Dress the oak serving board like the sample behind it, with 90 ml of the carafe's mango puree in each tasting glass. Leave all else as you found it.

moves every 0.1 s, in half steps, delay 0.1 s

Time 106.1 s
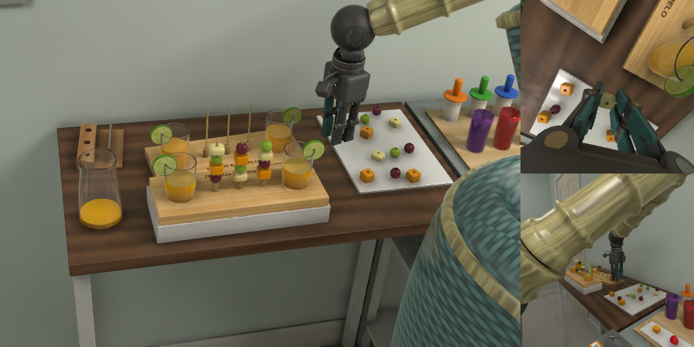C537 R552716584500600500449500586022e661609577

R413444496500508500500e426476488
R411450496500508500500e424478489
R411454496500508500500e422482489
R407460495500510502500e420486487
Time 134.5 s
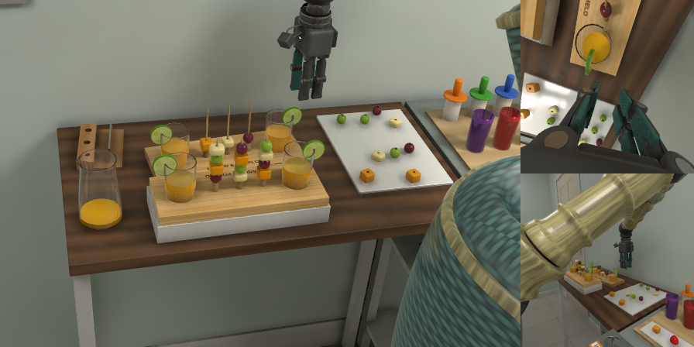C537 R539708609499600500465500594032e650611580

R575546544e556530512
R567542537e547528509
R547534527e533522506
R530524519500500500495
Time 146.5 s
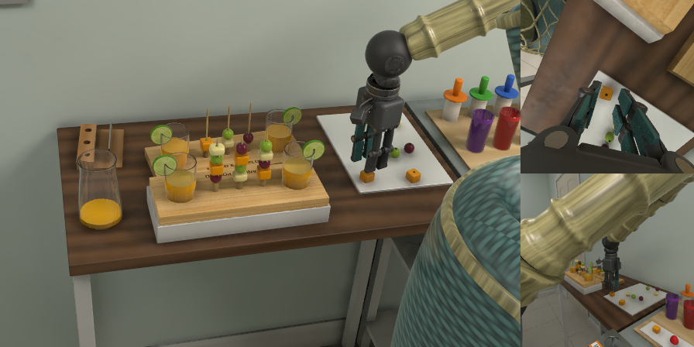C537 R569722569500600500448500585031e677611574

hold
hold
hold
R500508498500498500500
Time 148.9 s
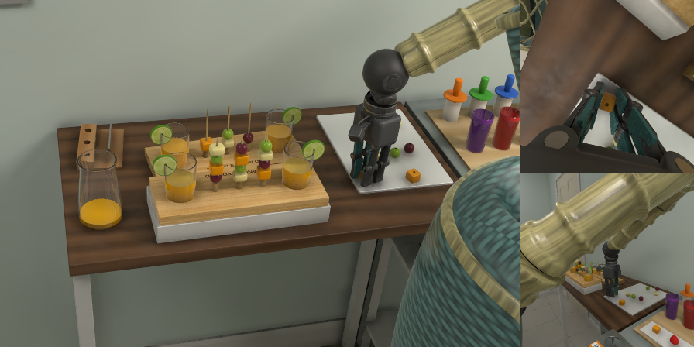C537 R570732569500600500446500584021e673613577

R494474501500502500500
R486466504
R469460508500504500500
R449460512500506500500e462482498
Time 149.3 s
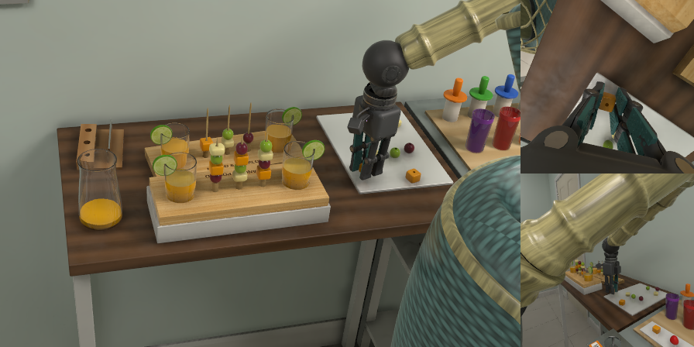C537 R568726569500600500446500584021e674611576

R430458518500506500500e444482502
R420458521500506500500e432480502
R414456524502508500500e428480500
R414456522502510500500
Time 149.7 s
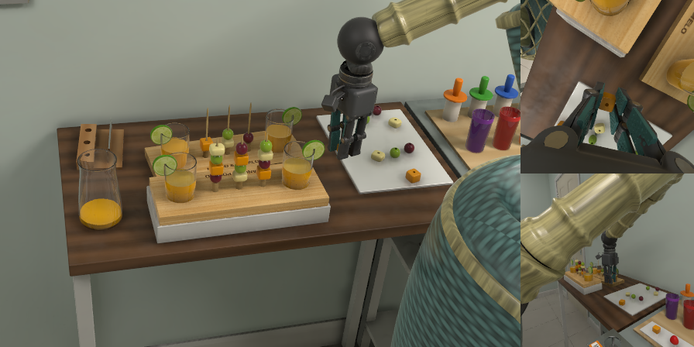C537 R554717573500600499450501587021e662607576

R414458522500510500500
R414456522500508502500
R414456522500508502500e433492496
R414456524500508502500e431496496
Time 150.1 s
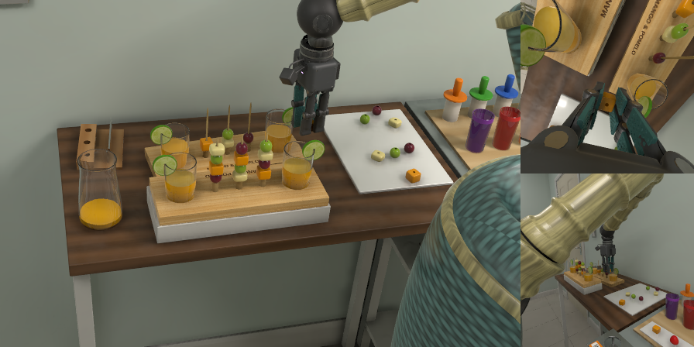C537 R535707578501600500456501590021e645603574

R414458524502508500500e431496492
R418460521502508500500
R429464516500508502500
R445470512500506502500
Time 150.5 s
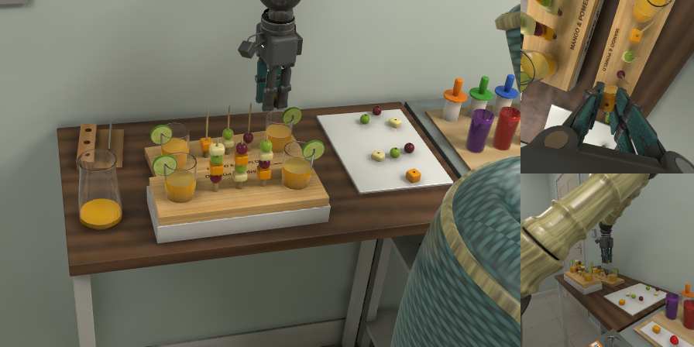C537 R516698583501600500462501593021e629602573

R465480510
R481490506
R492496501
hold
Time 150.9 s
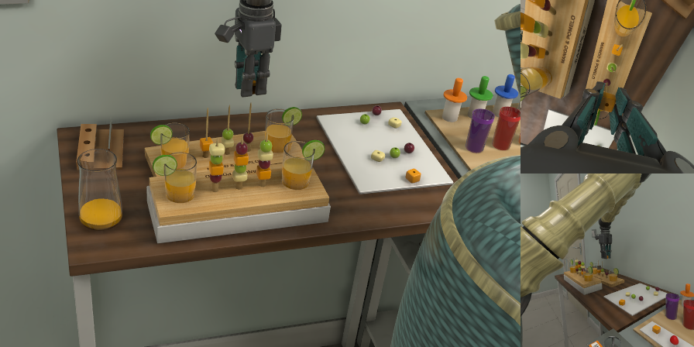C537 R507694585500600500465501594021e622602571

hold
R500500500500502500500
hold
hold
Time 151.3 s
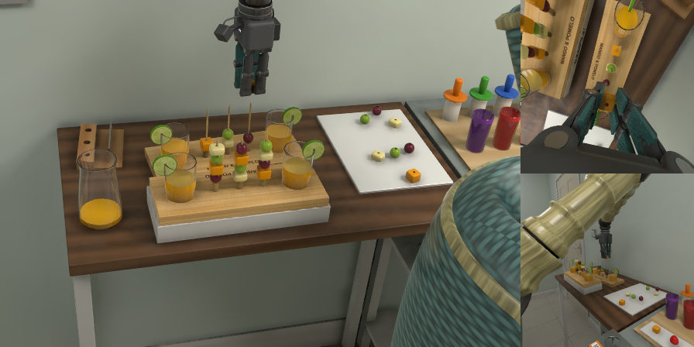C537 R507693585500600500465500594021e622602571

R504510500
R508520499
R506524499
R502522498
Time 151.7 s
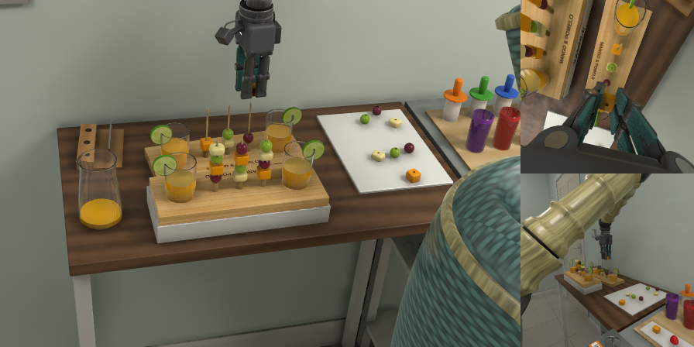C537 R508696585500600500465500594021e622602572

R500520498e497510508
R500520498e497512510
R500526500
R500534500
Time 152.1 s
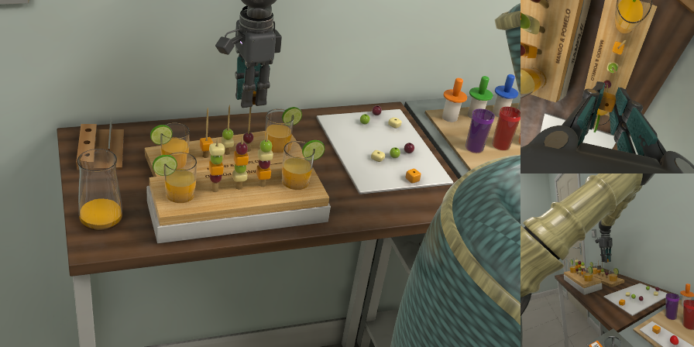C537 R508700585500600500465500594021e622604573

R500546500
R500556500
R500560500
R500560500e487524514
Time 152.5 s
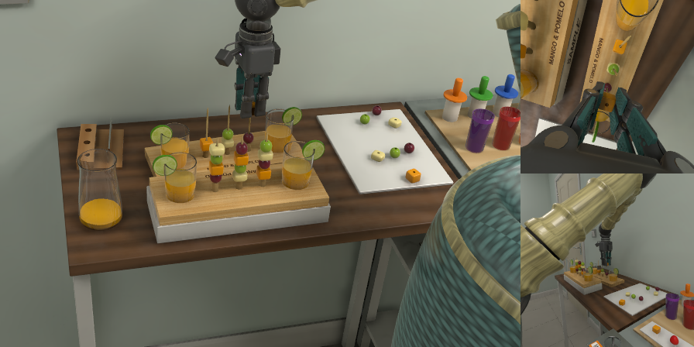C537 R508707585500600500465500594021e620606575

R500554500e489524513
R502548500e489518511
R502540500e491512507
R500532500e493510505
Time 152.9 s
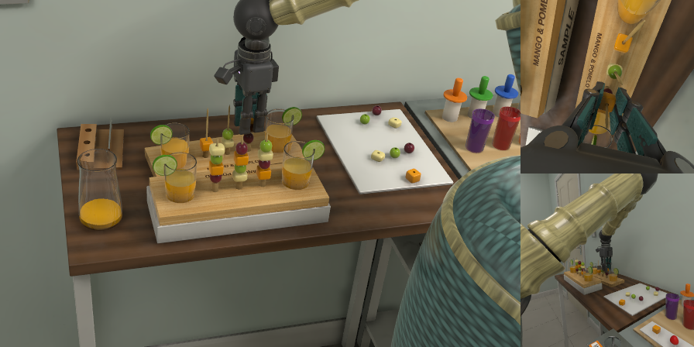C537 R508716585500600500466500594021e618610577

Re494508505
hold
hold
hold
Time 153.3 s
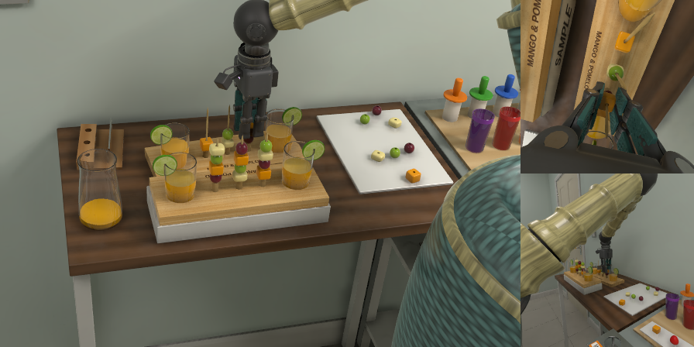C537 R508718585500600500465500594021e617610577

R500508500
R500502500500500500511
R500500500
hold
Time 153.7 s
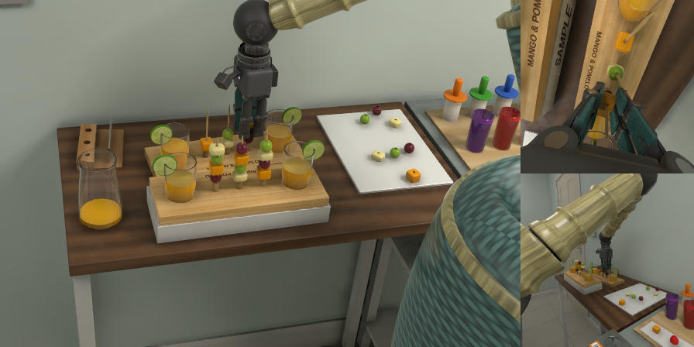C537 R508718585500600500465500594021e617610577

hold
R500498500
hold
hold
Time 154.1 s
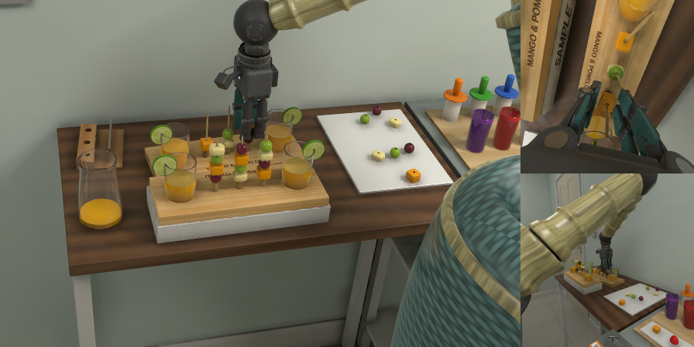C537 R508718585500600500465500594032e617610577

R500492500
R500480500
R504460502
R508444503e521484492
